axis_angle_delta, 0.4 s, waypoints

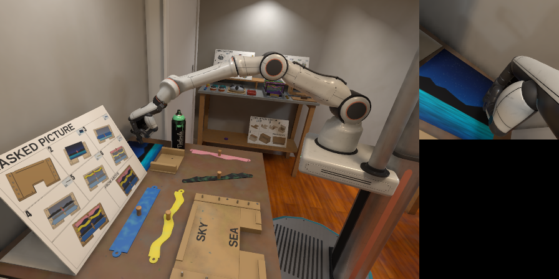R 868 301 46, 0 -1 -100, 95 32 0, 0, tips 32 65 115, 24 73 178, 9 62 107, -14 57 94, -32 55 87. Base. Camera 219 1039 519, 35 -83 -43, -90 -42 7

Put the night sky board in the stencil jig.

position: -1.1 4.5 0.0; rotation: 0.81 0.19 0.56 6.5; thumb: -0.2 -0.2 -0.1; index: 0.1 -0.5 -0.1; middle: 0.0 0.0 -0.1; ring: 0.0 0.0 0.0; little: 0.1 0.0 -0.2
base: 0.0 0.0 0.0
